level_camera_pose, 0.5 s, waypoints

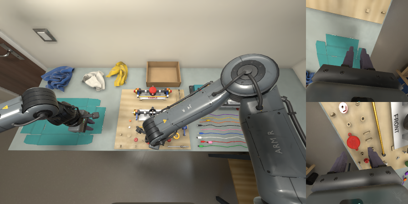R 14 679 60, 0 100 0, 23 0 97, 64. L -332 597 128, 0 100 0, 0 0 -100, 23. Base. Head 0 66. Camera 769, 0 91 41, 100 0 0
R504670265500600500523500597064 L417649282500600500500500400023 B500500500 E500500

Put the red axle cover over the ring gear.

R499674264500600500501500600064
